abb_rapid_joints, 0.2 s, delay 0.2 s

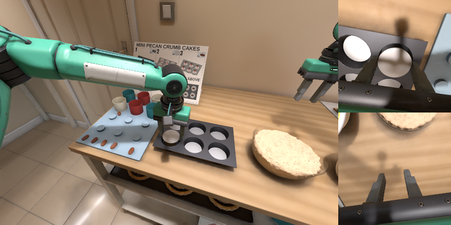R joints 133 70 -112 96 -74 106 -135, 520 -484 1013, 0 0 -100, 32 95 0, 36. L joints 117 16 -104 108 113 -77 67, 469 -19 897, 0 1 -100, 32 95 1, 63. Torso joints 451. Base. Head -1 38. Camera 141 -5 1255, 79 -2 -62, -2 -100 0
T_ROB_R: MoveAbsJ [132.9,69.5,-112.2,96.1,-74.0,106.5,-135.2], vmax, fine, tool0;
T_ROB_R: g_MoveTo 35.8;
T_ROB_L: MoveAbsJ [116.8,16.1,-104.2,107.8,113.0,-77.2,67.2], vmax, fine, tool0;
T_ROB_L: g_MoveTo 63.3;
Set_torso [451.4];
Set_base [0.0,0.0,0.0];
Set_head [-1.2,37.9];

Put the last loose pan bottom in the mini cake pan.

T_ROB_R: MoveAbsJ [132.9,69.6,-112.2,96.1,-74.0,106.5,-135.3], vmax, fine, tool0;
T_ROB_L: MoveAbsJ [116.5,16.1,-104.3,107.9,112.7,-76.9,67.2], vmax, fine, tool0;
T_ROB_L: g_MoveTo 59.4;
